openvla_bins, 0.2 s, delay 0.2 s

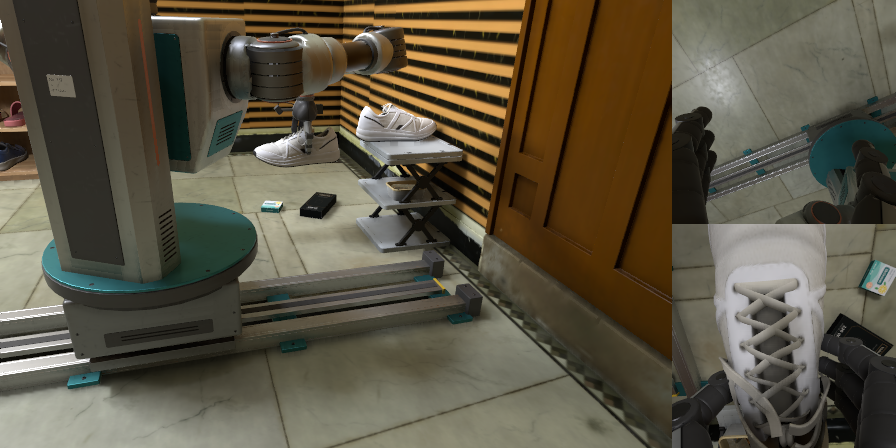R -101 -254 1491, -2 91 40, -29 -39 87, 66, tips 0 -45 145, 23 39 146, 0 38 147, -23 39 146. L -663 -560 1218, -3 91 40, 97 12 -20, 126, tips 0 76 145, 23 -74 147, 0 -74 147, -23 -74 147. Base. Camera 695, 3 -91 -40

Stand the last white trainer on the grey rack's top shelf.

140 99 108 128 128 128 103 128 128 128 128 128 128 128 128 128 128 128 128 128 128 128 128 128 128 255 128 128 128 128 128 128 128 128 128 128 128 128 128 128 128
